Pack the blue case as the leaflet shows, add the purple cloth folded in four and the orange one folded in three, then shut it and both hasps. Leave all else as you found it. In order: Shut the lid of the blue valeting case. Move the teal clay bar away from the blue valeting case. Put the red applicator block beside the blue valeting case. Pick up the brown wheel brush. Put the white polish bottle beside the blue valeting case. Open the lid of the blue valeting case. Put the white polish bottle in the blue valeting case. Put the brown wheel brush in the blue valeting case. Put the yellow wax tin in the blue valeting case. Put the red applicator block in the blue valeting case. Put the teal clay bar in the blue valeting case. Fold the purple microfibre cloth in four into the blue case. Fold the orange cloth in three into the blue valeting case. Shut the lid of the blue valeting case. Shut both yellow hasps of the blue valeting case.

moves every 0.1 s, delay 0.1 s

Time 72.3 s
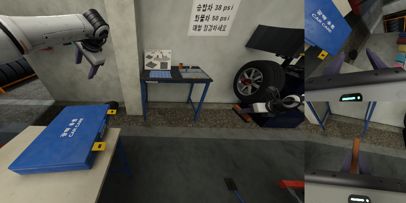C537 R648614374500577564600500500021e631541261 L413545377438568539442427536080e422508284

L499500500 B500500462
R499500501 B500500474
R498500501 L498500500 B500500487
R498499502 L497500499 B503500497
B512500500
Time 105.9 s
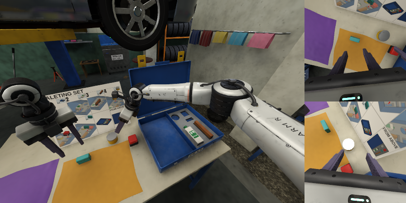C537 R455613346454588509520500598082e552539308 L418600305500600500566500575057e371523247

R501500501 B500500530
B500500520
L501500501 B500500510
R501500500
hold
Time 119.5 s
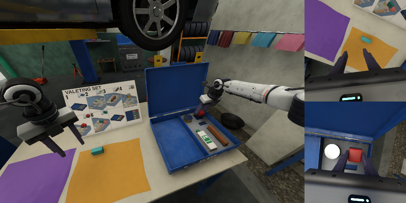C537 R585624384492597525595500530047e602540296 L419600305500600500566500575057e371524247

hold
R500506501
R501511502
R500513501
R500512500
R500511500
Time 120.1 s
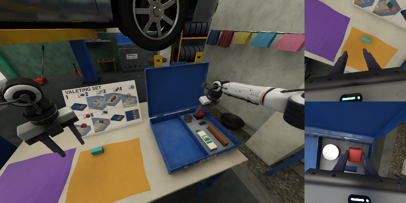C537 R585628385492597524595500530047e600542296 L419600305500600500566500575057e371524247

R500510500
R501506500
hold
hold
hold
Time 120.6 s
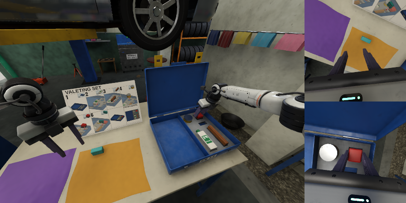C537 R585632385492597525595500530047e599545297 L419600305500600500566500575057e371524247

R500500500500500500512
hold
hold
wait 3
R500491500
R500474500
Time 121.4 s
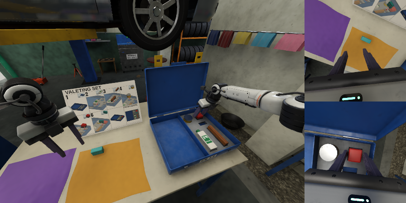C537 R585632385492597525595500530059e599545297 L419600305500600500566500575057e371524247

R494461496500499500487
R484458489499497499500
R472468480499495498500
R458486472499493498500e507482494
R450497467498491498500e501486498
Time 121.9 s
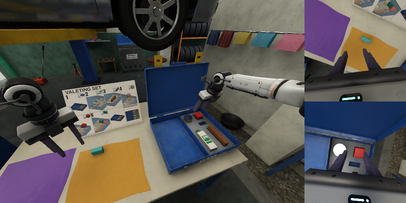C537 R578614380493597524594498534054e605534293 L419600305500600500566500575057e371524247

R448500466497490497500e496490501
R447501467497489497500e490493506
R446501469497487497500e484492509
R445501472497485497500
R444501474496483496500
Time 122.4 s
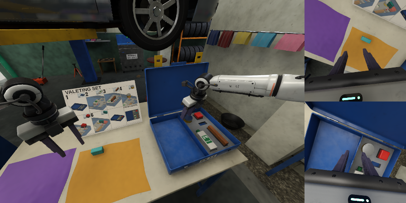C537 R549613362494598519585495553046e601528295 L419600305500600500566500575057e371524247

R442501478496480496500
R441501481495478496500
R441501483495477496500
R441501485495475496500
R444501486495476497500e448504510
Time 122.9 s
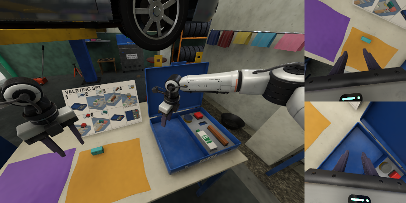C537 R517614350497599510558494581046e580527304 L419600305500600500566500575057e371524247

R450500487495479498500
R460500490496484498500
R471501493497488499500
R482500496499492500500
hold
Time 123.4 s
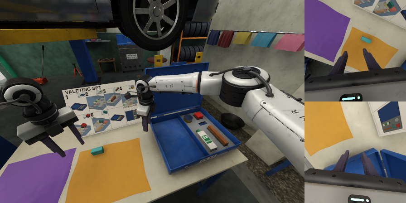C537 R492614344500600500524500597046e555531307 L419600305500600500566500575057e371524247

R499500500
hold
hold
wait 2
B500500508
B500500521
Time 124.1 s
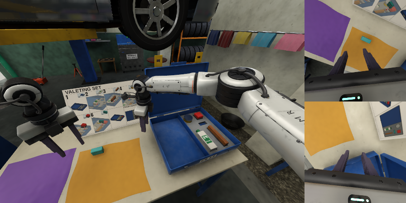C537 R490614344500600500522500598046e554531307 L419600305500600500566500575057e371524247

B500500535
L499500499 B500500548
R499500500 L499500499 B500500558
B500500565
R499500499 B500500569
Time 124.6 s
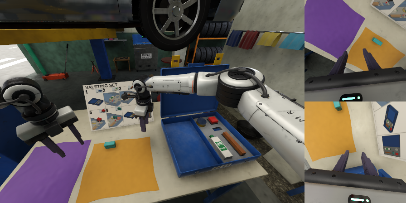C537 R490614344500600500522500598046e553531307 L419600305500600500566500575057e371524247

B500500570
B500500568
B500500562
L500500500 B500500553
B500500542
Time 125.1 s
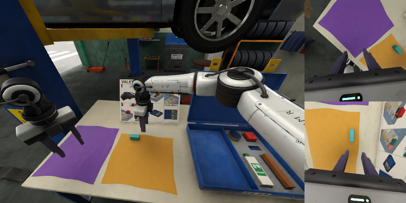C537 R489614343500600500522500598046e553531307 L419600305500600500566500575057e371524247

B500500529
R501500501 B500500514
R502500501 L501500501
hold
hold
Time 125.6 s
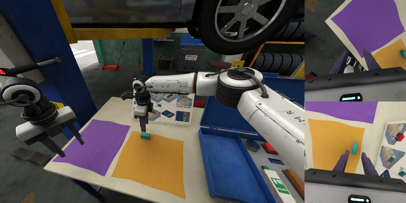C537 R490614344500600500522500598046e554531307 L419600305500600500566500575057e371524247

hold
R500503500
R499516499
R497530499
R497534499
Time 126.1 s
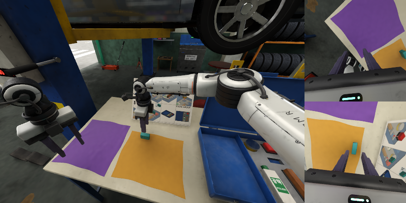C537 R490617344500600500522500598046e553533308 L419600305500600500566500575057e371524247

R498532499
R499527499
R499521499
R500511500
hold
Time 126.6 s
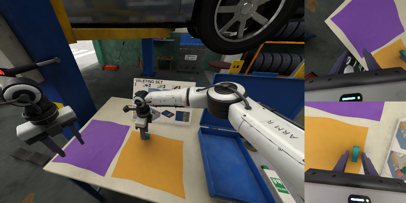C537 R489633343500600500522500598046e550542307 L419600305500600500566500575057e371524247

hold
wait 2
R500500500500500500460
R500500500500500500460
R500500500500500500460
hold
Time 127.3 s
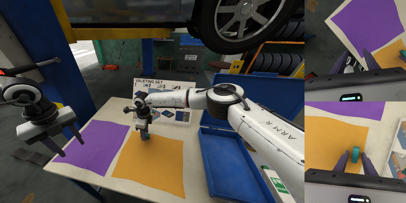C537 R489634343500600500522500598039e550542307 L419600305500600500566500575057e371524247

R499500500500500500472
hold
R500497500 L498501502500499500492
R500481500 L489505514501495502500
R503464500 L478510527501491505500
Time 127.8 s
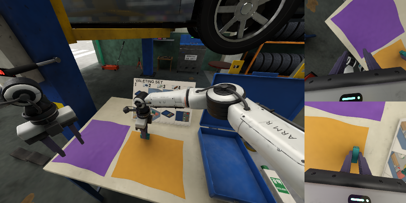C537 R489633343500600500522500598021e550542307 L418601306500600500564500577057e371524247

R516458497 L469515537502487507500
R530462493 L463517544504484509500
R547476489 L461517547505483509500e515503525
R560490487 L461517546505484509500e517503525
R565497486 L465516542506485508500
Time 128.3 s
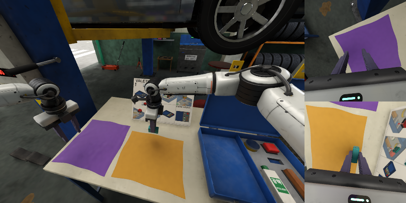C537 R505615340500600501522499598021e567530307 L399610328485599502541504591049e377526259

R565499485e558493482 L470513536505487507500
R565499485498499499500e555493477 L477509528505491505500
R565499485 L484507519504494504500
R565498485499500499500 L491503510
R565498485 L497500503501499501500
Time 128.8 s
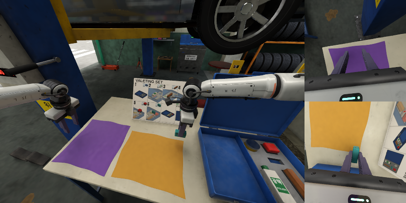C537 R540613332499600500521500598021e600526296 L386615344475597505523501597049e386530269

R565498485 L500500500
R565499486
R564499486
R564498486
R564498486
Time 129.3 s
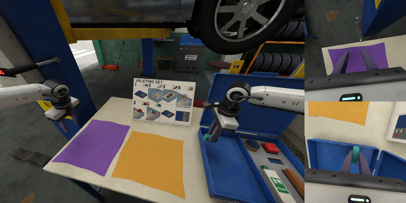C537 R576612323500600500521500598021e625531271 L386615344475597506522500598049e386530270

R564498487500499499500
R564498486
R565497486
R564497487
R564498487
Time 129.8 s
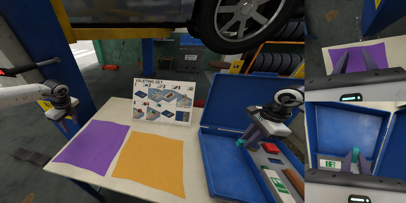C537 R612611315499600500520500598021e636540246 L386615344475597506522500598049e386530270

R565498486e502512476
R563498487e500512482
R558502488
R551508490
R534520493
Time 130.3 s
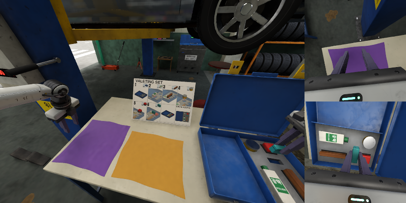C537 R646612308499600500520500598021e637546234 L386616344475597506522500598049e386530270

R517530497
R507530500
R502524501
R499514500
hold
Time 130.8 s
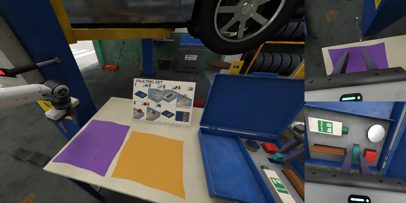C537 R653625306500600500520500598021e637545234 L386616344475597506522500598049e386530270

hold
R500499501
R500500501
R500505501
R499511500
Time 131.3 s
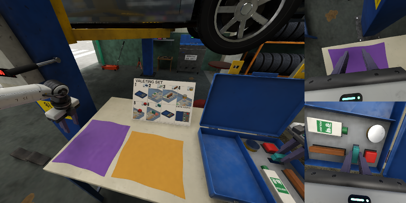C537 R653626306500600500520500598021e637545234 L386616344475597506522500598049e386530270

R499512500
R500511500
R500511500
R500510500
R500506500
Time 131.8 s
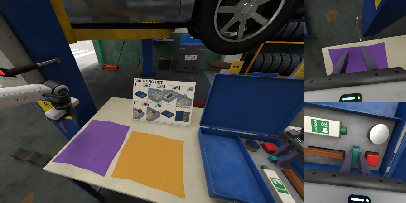C537 R653633306500600500520500598021e637544236 L386616344475597506522500598049e386530270

hold
hold
R500501500500500500512
hold
hold
hold
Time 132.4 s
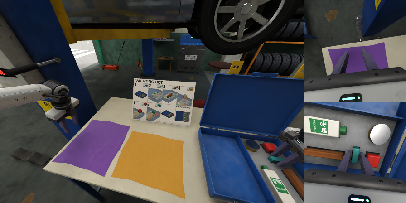C537 R653634306500600500520500598033e637544236 L386616344475597506522500598049e386530270

R500490500
R500472500
R492461501500500501515
R479460502
R463470504500500501500
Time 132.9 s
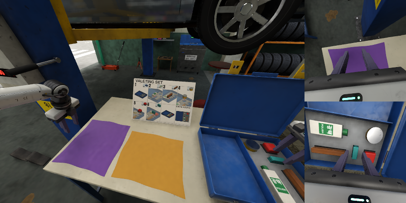C537 R650621307500600501520500598048e637545233 L386616344475597506522500598049e386530270

R448487506500500502500
R439499506500500503500
R436502507500500503500
R435502507500500503500
R435503507500500503500
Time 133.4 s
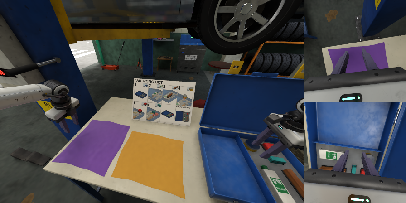C537 R620616310497600501520500598048e637543235 L386616344475597506522500598049e386530270

R436503507500500503500
R436502507501500504500
R436502507
R437502507500500503500e488487540 Le500500499
R437502507500500504500
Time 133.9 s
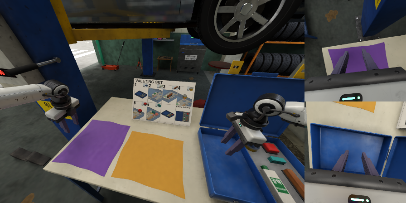C537 R584617314493600502520500598048e634539252 L386615344475597506522500598049e386530270

R437500507501501503500
R436502506501501503500
R436502507501500503500e470489545
R437502508501500503500e465490544
R437501508500500503500e462493541
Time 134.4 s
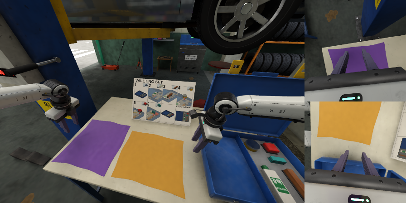C537 R548618318488599503521500598048e621532277 L386615344475597506522500598049e386530270

R437502508500500504500e458497538
R437502508501500503500e456500534
R437501508501500503500e453500530
R437501508501501503500
R437501508501501503500
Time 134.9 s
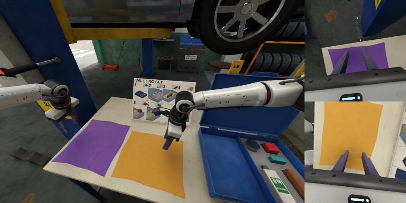C537 R513618322483599503521501598048e596530298 L386615344475597506522500598049e386530270

R437501508501500503500
R437502508502500503500
R437502508502500503500
R437501508501500503500e445506504
R437501509501500503500
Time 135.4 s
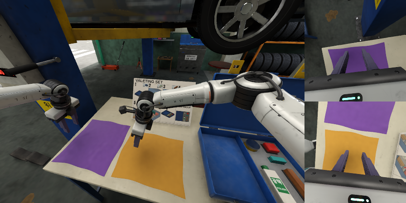C537 R477620326479598504522501598048e565534308 L386615344475597506522500598049e386530270

R441503509502500503500
R449506508502500503500
R464510506
R482516504
R494515504501501501500
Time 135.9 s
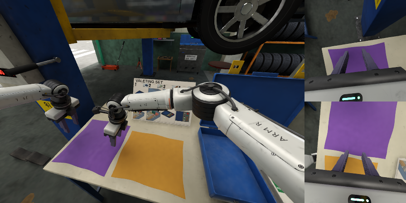C537 R450623329476597505522500598048e538540305 L386615344475597506522500598049e386530270

R499508503
hold
hold
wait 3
R501499501
hold
